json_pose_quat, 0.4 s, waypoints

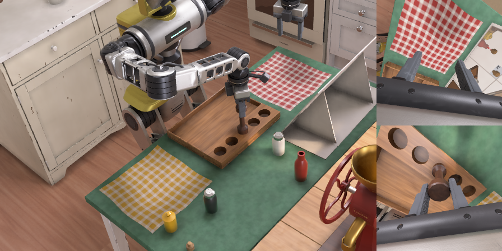R 372 2 136, 0 0 -100, 77 -63 0, 36. L 300 371 208, 0 0 -100, 96 26 0, 64. Base. Camera 1312 -1004 1320, -58 47 -67, 71 70 -12
{"right": {"position": [0.372, 0.002, 0.136], "rotation": [0.000, 0.904, 0.428, 0.000], "gripper": 0.036}, "left": {"position": [0.300, 0.371, 0.208], "rotation": [0.001, 0.607, 0.795, -0.001], "gripper": 0.064}, "base": [0.000, 0.000, 0.000]}

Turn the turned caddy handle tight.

{"right": {"position": [0.373, 0.004, 0.136], "rotation": [-0.003, 1.000, 0.009, 0.001], "gripper": 0.027}}
